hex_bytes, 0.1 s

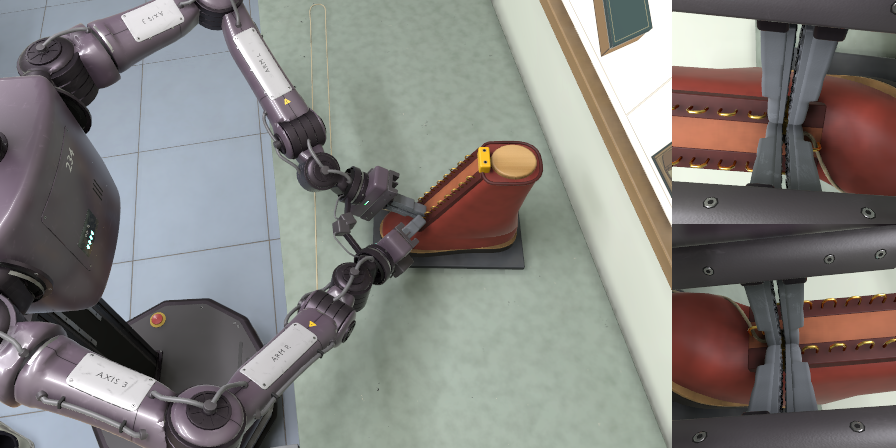R 74 983 577, 59 30 75, 49 -87 -3, 2. L 78 984 606, 86 49 -13, -49 87 3, 3. Base. Camera 1103, -7 86 51, 100 8 0

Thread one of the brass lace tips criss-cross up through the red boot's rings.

800800800800800800FFF8048037FE800800800D64800800800
